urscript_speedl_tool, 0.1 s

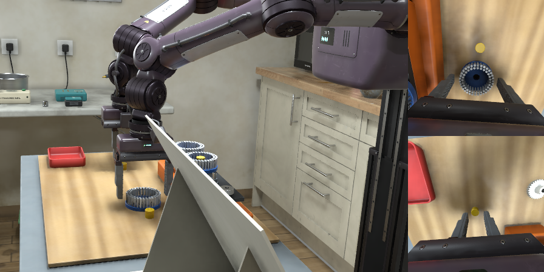R -184 383 1271, 0 100 0, 95 0 32, 32. L -108 393 1040, 0 100 -1, -95 0 -32, 92. Base. Camera 435, 1 25 97, 100 -5 0

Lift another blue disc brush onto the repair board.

speedl(in_tool([-0.090, 0.077, -0.161, 0.01, -0.02, -0.01]), a=5) # right
rq_move(87) # right
speedl(in_tool([0.003, -0.008, -0.134, 0.00, 0.00, 0.00]), a=5) # left
rq_move(42) # left
set_base([0.000, 0.000, 0.00])
